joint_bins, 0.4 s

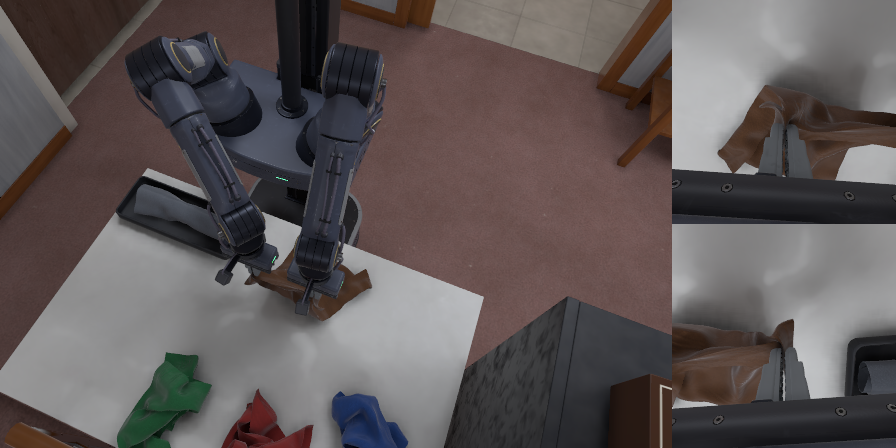R joints -36 59 6 76 -24 60 55, 455 120 918, 0 0 -100, -1 -100 0, 3. L joints -19 33 -34 104 -3 44 -8, 454 269 918, 0 0 -100, 0 -100 0, 3. Torso joints 528. Base. Camera 799 403 1940, -45 -13 -88, -36 93 5

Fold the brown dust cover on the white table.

140 148 131 98 122 135 116 0 139 153 132 99 141 132 120 1 128 128 128 128
